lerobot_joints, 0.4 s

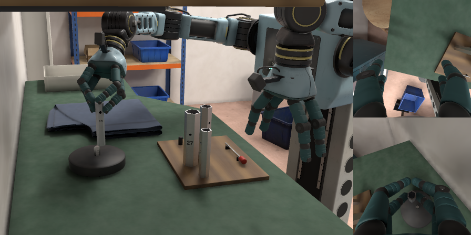R joints 97 22 -90 63 -80 48 -97, 691 -11 165, 50 54 -67, 73 -68 -1, 0, tips 19 -10 129, 19 7 128, -19 13 131, -19 -15 131. L joints 125 59 -113 91 -72 98 -60, 486 335 165, 0 0 -100, 0 -100 0, 112, tips 19 66 131, 19 -66 131, -19 -66 131, -19 66 131. Torso joints 562. Camera 1014 790 436, -52 -79 -33, -84 54 3
{"right_j1.pos": 97.4, "right_j2.pos": 21.9, "right_j3.pos": -90.2, "right_j4.pos": 63.4, "right_j5.pos": -79.5, "right_j6.pos": 47.5, "right_j7.pos": -96.8, "right_grip.pos": 0, "right_thumb_x.pos": 18.6, "right_thumb_y.pos": -9.7, "right_thumb_z.pos": 129.4, "right_index_x.pos": 18.6, "right_index_y.pos": 6.7, "right_index_z.pos": 128.5, "right_middle_x.pos": -18.6, "right_middle_y.pos": 13.5, "right_middle_z.pos": 131.3, "right_ring_x.pos": -18.6, "right_ring_y.pos": -14.8, "right_ring_z.pos": 131.0, "left_j1.pos": 125.4, "left_j2.pos": 59.2, "left_j3.pos": -112.6, "left_j4.pos": 91.0, "left_j5.pos": -72.4, "left_j6.pos": 98.1, "left_j7.pos": -60.5, "left_grip.pos": 100, "left_thumb_x.pos": 18.6, "left_thumb_y.pos": 66.1, "left_thumb_z.pos": 131.0, "left_index_x.pos": 18.6, "left_index_y.pos": -66.1, "left_index_z.pos": 131.0, "left_middle_x.pos": -18.6, "left_middle_y.pos": -66.1, "left_middle_z.pos": 131.0, "left_ring_x.pos": -18.6, "left_ring_y.pos": 66.1, "left_ring_z.pos": 131.0, "t1.pos": 561.9}

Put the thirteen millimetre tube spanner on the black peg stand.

{"right_j1.pos": 97.2, "right_j2.pos": 23.3, "right_j3.pos": -90.2, "right_j4.pos": 64.4, "right_j5.pos": -79.4, "right_j6.pos": 47.5, "right_j7.pos": -97.3, "right_grip.pos": 0, "right_thumb_x.pos": 18.6, "right_thumb_y.pos": -5.3, "right_thumb_z.pos": 127.2, "right_index_x.pos": 18.6, "right_index_y.pos": 1.6, "right_index_z.pos": 125.4, "right_middle_x.pos": -18.6, "right_middle_y.pos": -0.4, "right_middle_z.pos": 125.3, "right_ring_x.pos": -18.6, "right_ring_y.pos": -1.1, "right_ring_z.pos": 125.4, "left_j1.pos": 125.5, "left_j2.pos": 59.2, "left_j3.pos": -112.6, "left_j4.pos": 91.0, "left_j5.pos": -72.3, "left_j6.pos": 98.1, "left_j7.pos": -60.4, "left_grip.pos": 100, "left_thumb_x.pos": 18.6, "left_thumb_y.pos": 66.1, "left_thumb_z.pos": 131.0, "left_index_x.pos": 18.6, "left_index_y.pos": -66.1, "left_index_z.pos": 131.0, "left_middle_x.pos": -18.6, "left_middle_y.pos": -66.1, "left_middle_z.pos": 131.0, "left_ring_x.pos": -18.6, "left_ring_y.pos": 66.1, "left_ring_z.pos": 131.0, "t1.pos": 561.9}
